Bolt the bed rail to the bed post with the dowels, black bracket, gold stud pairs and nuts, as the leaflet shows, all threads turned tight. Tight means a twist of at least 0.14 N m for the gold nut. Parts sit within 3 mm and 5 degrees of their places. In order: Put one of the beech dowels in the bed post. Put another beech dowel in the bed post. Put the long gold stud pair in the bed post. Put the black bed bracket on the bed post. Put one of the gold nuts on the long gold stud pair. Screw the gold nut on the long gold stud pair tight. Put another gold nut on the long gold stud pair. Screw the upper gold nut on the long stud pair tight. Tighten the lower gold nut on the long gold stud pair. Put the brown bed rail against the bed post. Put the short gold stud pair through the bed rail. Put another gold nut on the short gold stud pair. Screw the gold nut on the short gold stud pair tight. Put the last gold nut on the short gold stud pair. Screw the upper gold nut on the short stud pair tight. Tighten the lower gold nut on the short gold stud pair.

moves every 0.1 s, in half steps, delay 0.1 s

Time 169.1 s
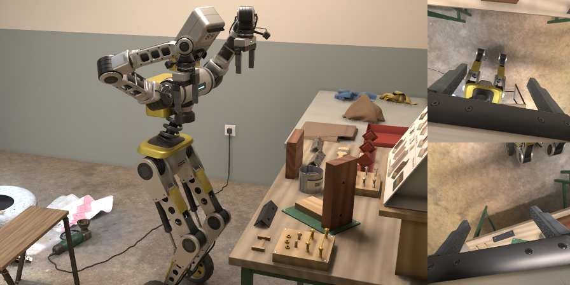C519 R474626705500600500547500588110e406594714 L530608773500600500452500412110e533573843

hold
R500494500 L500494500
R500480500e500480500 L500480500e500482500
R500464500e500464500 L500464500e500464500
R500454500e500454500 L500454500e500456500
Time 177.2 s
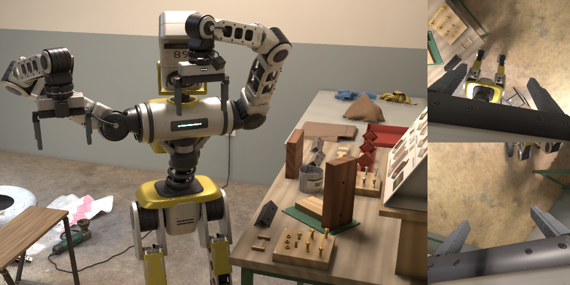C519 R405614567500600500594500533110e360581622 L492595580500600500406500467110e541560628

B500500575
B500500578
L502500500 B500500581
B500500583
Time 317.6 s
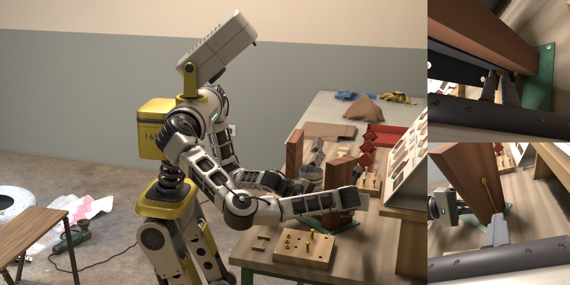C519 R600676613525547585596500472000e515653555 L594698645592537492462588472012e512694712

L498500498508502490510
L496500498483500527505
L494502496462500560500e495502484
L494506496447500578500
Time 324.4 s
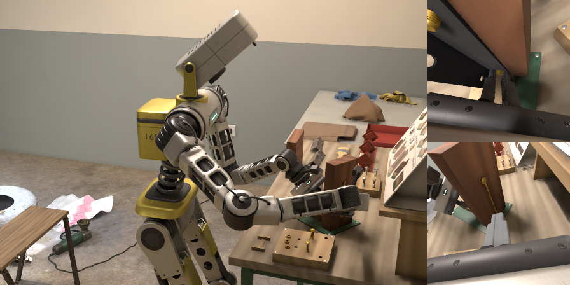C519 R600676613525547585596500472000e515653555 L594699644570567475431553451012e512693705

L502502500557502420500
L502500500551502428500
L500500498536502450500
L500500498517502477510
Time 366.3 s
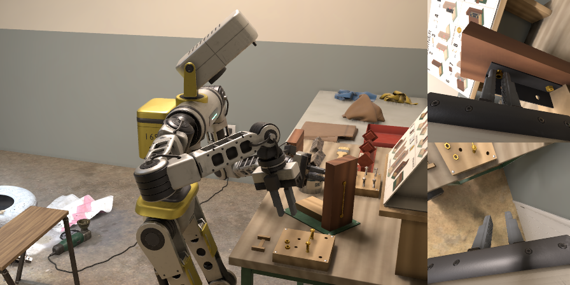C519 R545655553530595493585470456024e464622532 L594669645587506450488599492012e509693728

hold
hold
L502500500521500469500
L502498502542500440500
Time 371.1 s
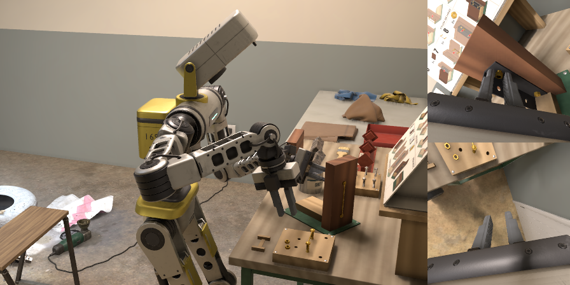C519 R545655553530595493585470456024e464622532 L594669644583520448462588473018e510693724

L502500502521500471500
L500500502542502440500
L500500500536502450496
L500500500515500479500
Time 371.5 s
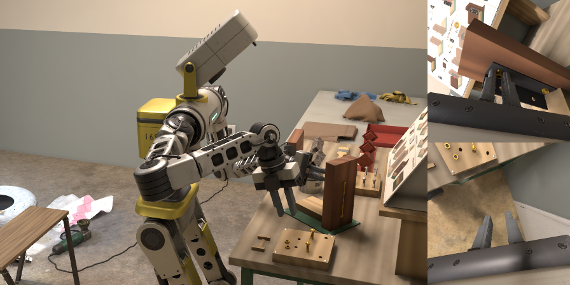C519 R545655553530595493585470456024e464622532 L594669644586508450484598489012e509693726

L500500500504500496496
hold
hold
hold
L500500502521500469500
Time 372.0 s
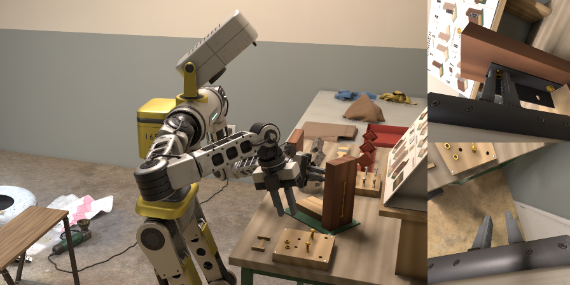C519 R545655553530595493585470456024e464622532 L594669644587506450488599492012e508693727

L502498502541500438500
L502496502551500428500
L500496502547500432500e451508474
L500498502530500459500
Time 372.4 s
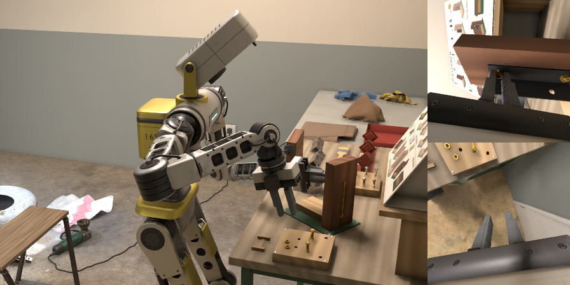C519 R545655553530595493585470456024e464622532 L594669644585488450523596516012e504694727

L500498500510498490510
L498498500483498525506
L496500498462498552500
L496504496447500576500
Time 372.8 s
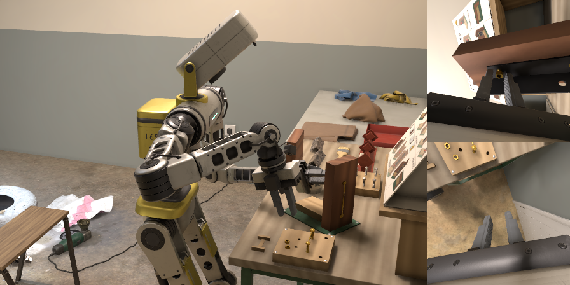C519 R545655553530595493585470456024e464622532 L594669645584483449533591524019e501694725

L498502498440500589500
L500502500443500584500
L504502502451500570500
L504502502470500543500
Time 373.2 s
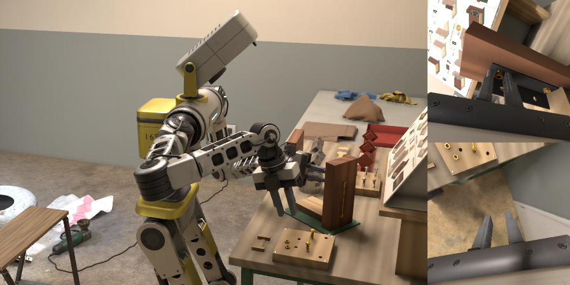C519 R545655553530595493585470456024e464622532 L593669644586512450476596483018e508694724

L502500500493500512491
L500500500517500477500
L502500500538500446500
L502498502553502424496
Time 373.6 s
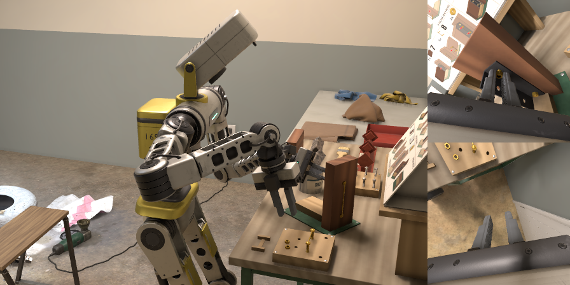C519 R545655553530595493585470456024e464622532 L594669645584518449465591475012e509694723

L502498502562502411496
L502498502559500415500
L502496500549500430500
L500500500532500459500
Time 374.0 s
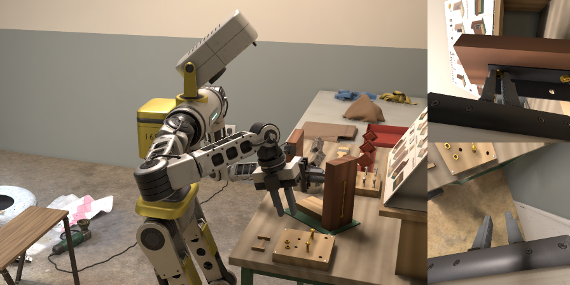C519 R545655553530595493585470456024e464622532 L594669645586487450524596516012e502694726

L500500500511498488510
L500498500485498523506
L498500498464500552500
L496504496449500574500
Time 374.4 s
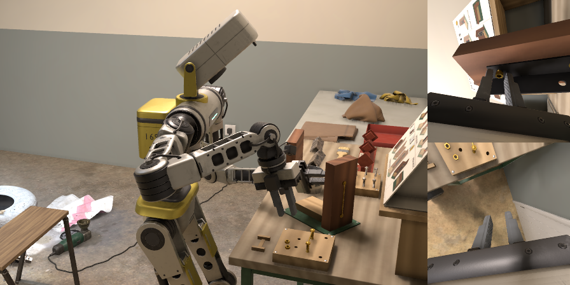C519 R545655553530595493585470456024e464622532 L594668645584482449534591524018e500695725

L496502496440500587500
L500502498441500585500
L504502502451500574500
L504502504468500545500
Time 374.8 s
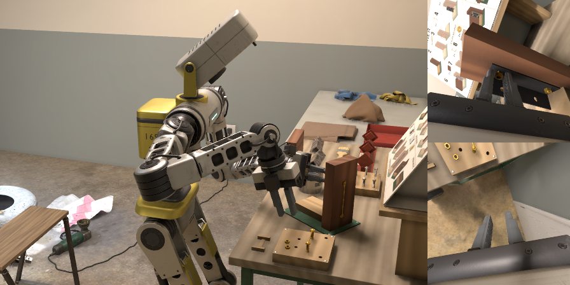C519 R545655553530595493585470456024e464622532 L593669644586511450478596484018e507694724

L502500500489500516491
L500502500515500481500
L502500500536502448496
L502498502553502424500
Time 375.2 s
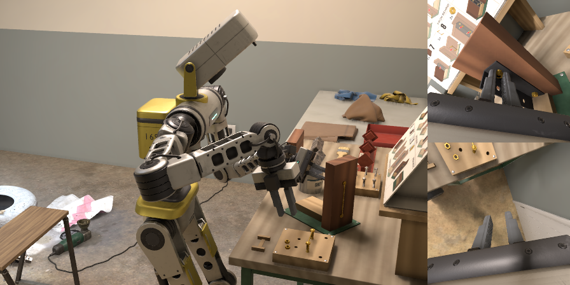C519 R545655553530595493585470456024e464622532 L594669645584519449464590475012e509694723

L502498502562500411496
L502498502559500415500
L500496500551500430500
L500500500534500457500
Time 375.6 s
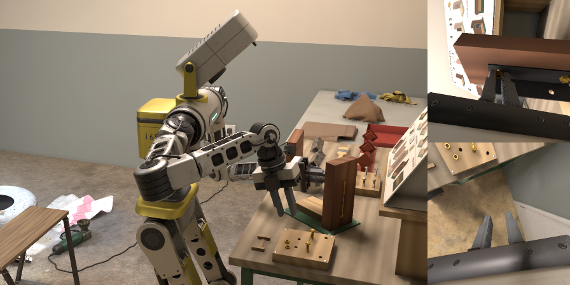C519 R545655553530595493585470456024e464622532 L594669645586488450523596515012e502694726

L500500500511500486510
L500498500485498519506
L496502498464498552500
L496504496449500576500
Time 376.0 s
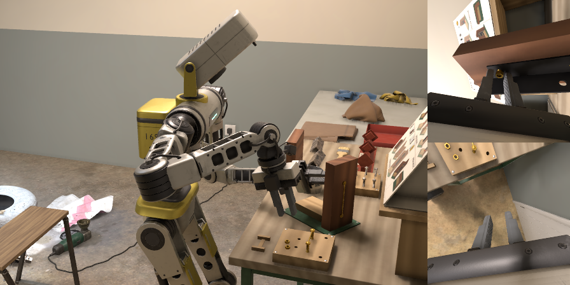C519 R545655553530595493585470456024e464622532 L594668645584481449535590524018e499695724

L496502496440500589500
L500502498441500585500
L504504502451502572500
L504502502470502545500
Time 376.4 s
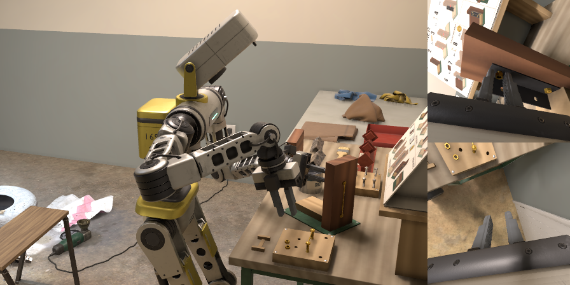C519 R545655553530595493585470456024e464622532 L593669644586511451478596484018e507694724

L502500500489500516491
L502500500517500475500
L502500502542500440500
L500500502538500448500
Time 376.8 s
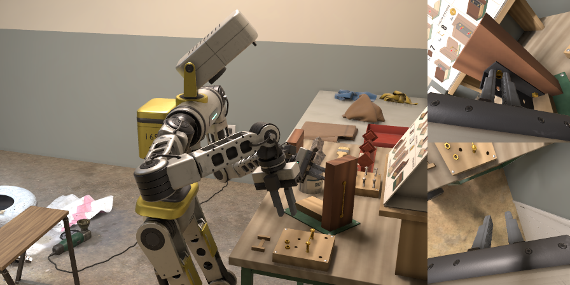C519 R545655553530595493585470456024e464622532 L594669644584518449466591476012e509694723

L500500500517500477496
hold
hold
L502500502521500469500
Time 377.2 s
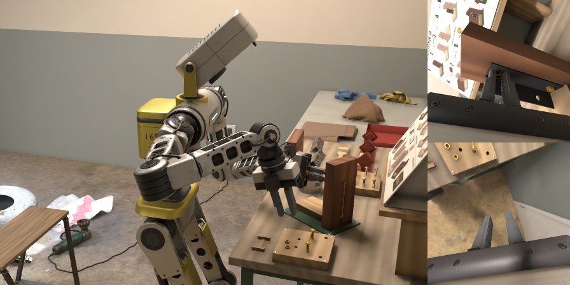C519 R545655553530595493585470456024e464622532 L594669644587506451488599492012e507694725

L502498502541500438500
L504496502551500428500
L502496502549500432500e447508468
L502498502532500457500
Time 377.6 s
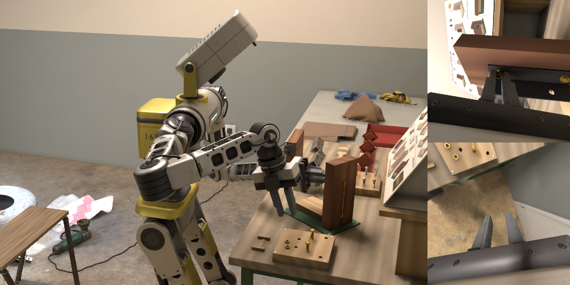C519 R545655553530595493585470456024e464622532 L594669644586488450523596516012e502694726

L500498500510498490510
L500498500481498525506
L498502498460498556500
L496502496445500578500
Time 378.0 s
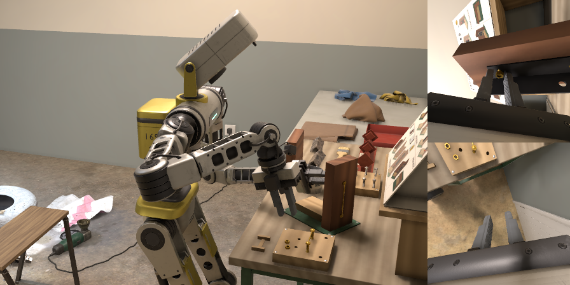C519 R545655553530595493585470456024e464622532 L594669645584482449533591523018e499695723

L496502496440500589500
L500502500443502584500
L504502502453502568500
L504502502474500539500
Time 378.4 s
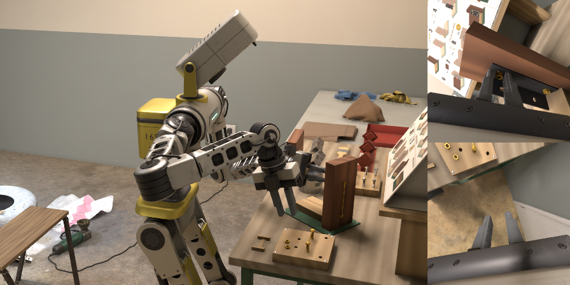C519 R545655553530595493585470456024e464622532 L594669644586513450475595482018e507694723

L502502500494500510491
L502500502519500473500
L502500502540500444496
L502498502555500422500
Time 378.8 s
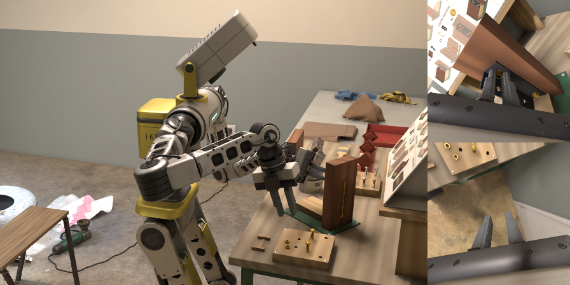C519 R545655553530595493585470456024e464622532 L594669644584517449467591476012e508694723

L502498502562500411496
L502496502559500415500
L500498502549500432500
L500500500530498461500
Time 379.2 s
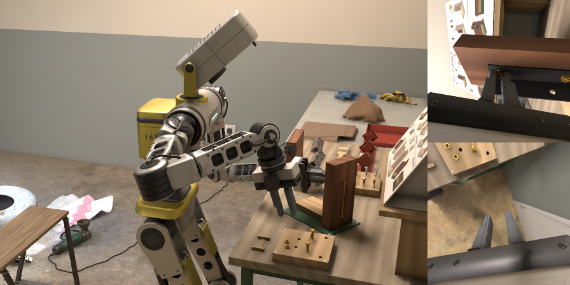C519 R545655553530595493585470456024e464622532 L594669644585486450525595516012e501695725

L500500500508498492510
L498498500481500527506
L498500498460500556500
L496504496447500578500
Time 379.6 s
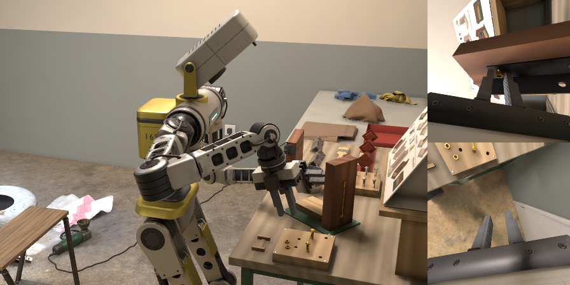C519 R545655553530595493585470456024e464622532 L594668645584482449534591523018e499695723

L496502496440500591500
L500502500443500584500
L504504502455500568500
L504502502474502539500
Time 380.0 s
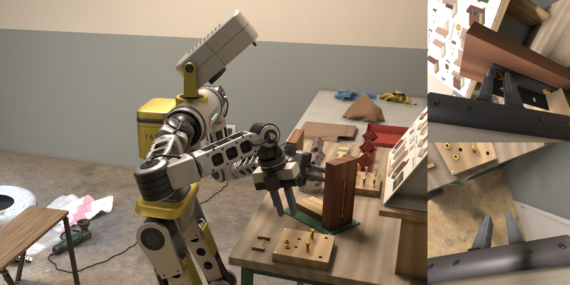C519 R545655553530595493585470456024e464622532 L594669644586513450475595482018e507694723

L502500500492502510491
L502502502519500473500
L502500502540498442495
L504498502555500422500e469502517
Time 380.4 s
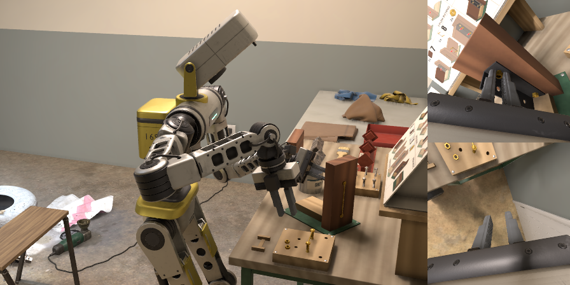C519 R545655553530595493585470456024e464622532 L594669644584517448467591476012e509694723

L504498502562500411500
L502496502559500415504
L502498502549500432500
L502500502530498461500
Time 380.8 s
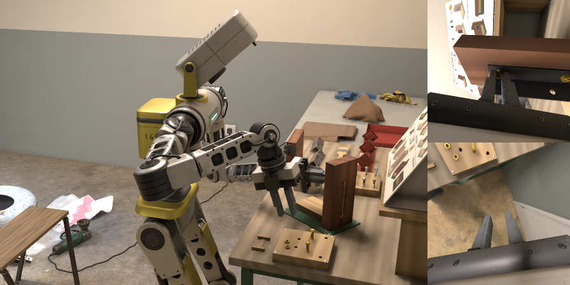C519 R545655553530595493585470456024e464622532 L594669644585486449525595517012e500695724

L500498500508498492510
L500498500481498527506
L498502498460500556500
L496504496447500578500
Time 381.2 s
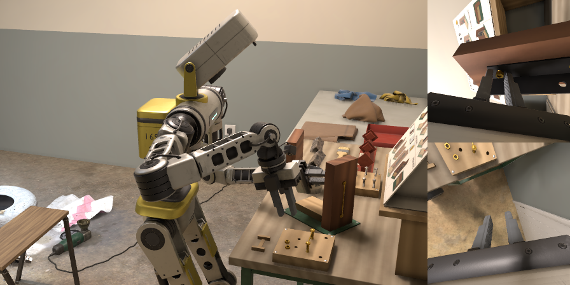C519 R545655553530595493585470456024e464622532 L594669644584482449533591523018e498695723

R500500500 L496502496440500589500
L500502500443500584500
L504502504453500570500
L504502502474500539500
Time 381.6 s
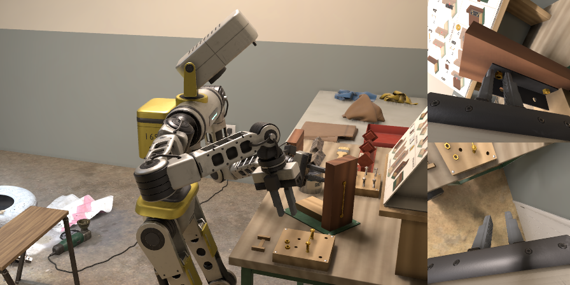C519 R545655553530595493585470456024e464622532 L594669644586513450475595482018e507694723

L502500500494500508491
L502500500523500467500
L502500500543500438500
L500500500534502453500
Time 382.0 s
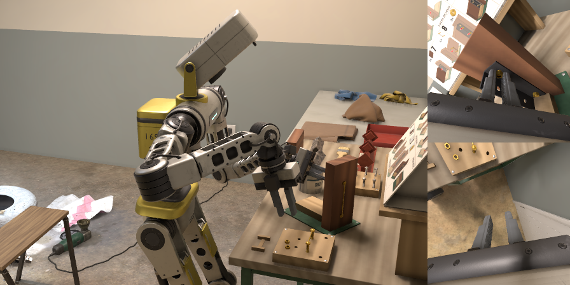C519 R545655553530595493585470456024e464622532 L594669644585516449468592477012e508694722

L500500500513502483496
hold
L500500500500500500500
hold
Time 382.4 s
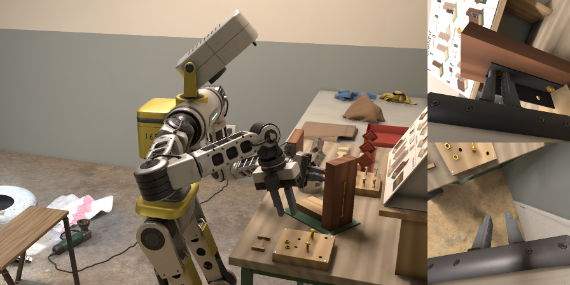C519 R545655553530595493585470456024e464622532 L594669644587506451488599492012e506694725

hold
L502500500521500469500
L502498502542500440500
L502498502549500430500
L502496500547500434500
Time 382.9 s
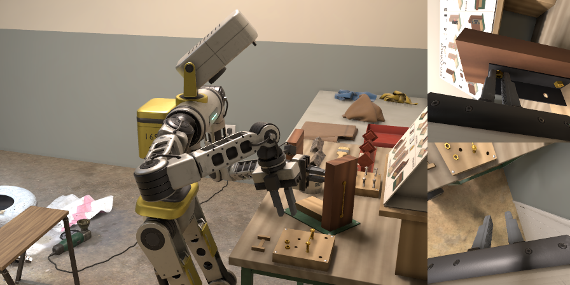C519 R545655553530595493585470456024e464622532 L594669644587494451510599507012e503694725

L502500500532500457500
L500500500511498486510
L500500500483498523506
L498500498462498554500
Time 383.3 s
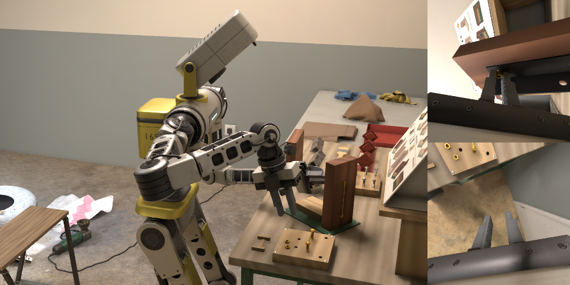C519 R545655553530595493585470456024e464622532 L594669644583479448540587529018e496695721

L496502496447500578500
L496502496440502591500
L500502498443502584500
L504504502453500570500
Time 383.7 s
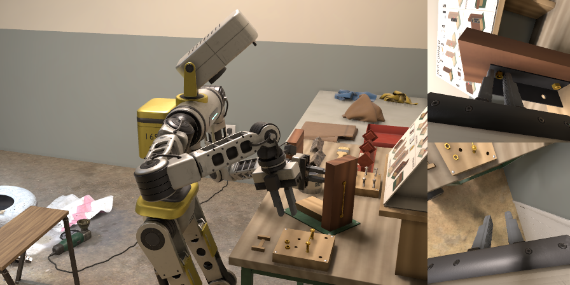C519 R545655553530595493585470456024e464622532 L594669644587504451491599493018e506694724

L504502502470500543500
L502500500491500512491
L502500502517500477500
L502500502538500446500
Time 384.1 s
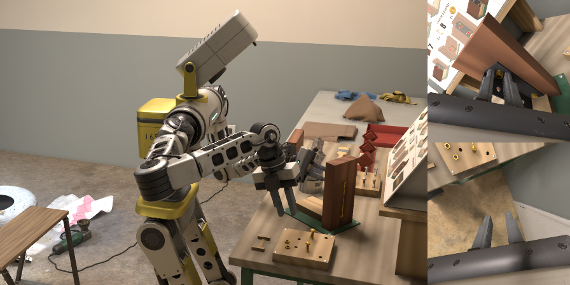C519 R545655553530595493585470456024e464622532 L594669644583521448460587471012e509694722

L502498502553500424500
L502498504562500411496
L502498502561500415500
L500498502551500430500e449508470
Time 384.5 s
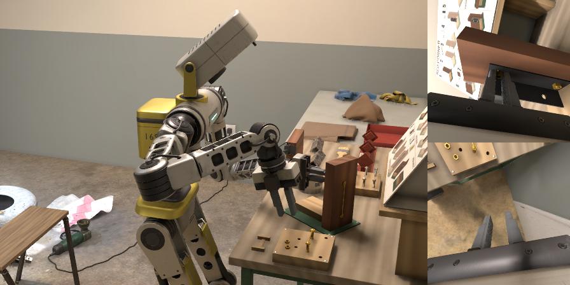C519 R545655553530595493585470456024e464622532 L594669644587495451509599505012e504694726

L500500502532500459500
L500500502509498488510
L498500500483498523506
L496500498462498554500
